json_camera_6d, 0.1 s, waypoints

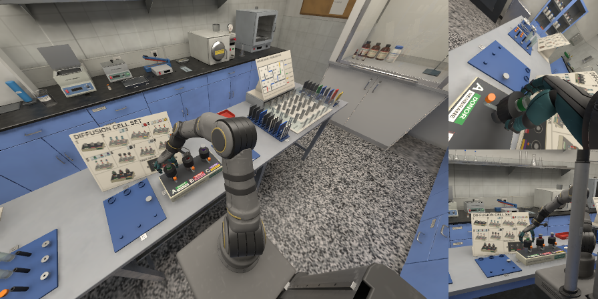R -260 90 700, 0 68 73, -93 27 -25, 60, tips 13 3 105, 18 76 106, 3 76 106. Base. Camera 697, 0 -68 -73
{"arm": {"position": [-0.260, 0.090, 0.700], "rotation": [0.369, 0.680, -0.634, -0.929, 0.270, -0.251], "gripper": 0.060, "thumb": [0.013, 0.003, 0.105], "index": [0.018, 0.076, 0.106], "middle": [0.003, 0.076, 0.106]}, "base": [0.000, 0.000, 0.000]}

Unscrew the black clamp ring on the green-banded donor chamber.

{"arm": {"position": [-0.258, 0.090, 0.701], "rotation": [-0.030, 0.732, -0.680, -1.000, -0.020, 0.022], "gripper": 0.060, "thumb": [0.013, 0.003, 0.104], "index": [0.018, 0.076, 0.106], "middle": [0.003, 0.076, 0.106]}, "base": [0.000, 0.000, 0.000]}
